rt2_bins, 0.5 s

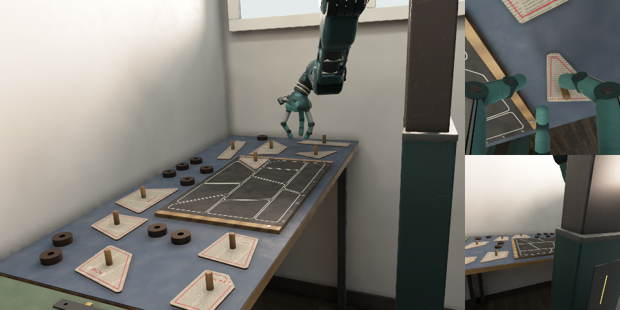R 305 -453 908, 0 0 -100, -84 -54 -1, 48, tips 0 -32 152, 28 16 152, -28 16 152. Base. Camera -77 1104 1287, 38 -89 -27, -93 -37 -6

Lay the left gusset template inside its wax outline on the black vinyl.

0 89 113 111 128 129 98 173 128 128 128 128 128 128 128 128 128 128 128 128
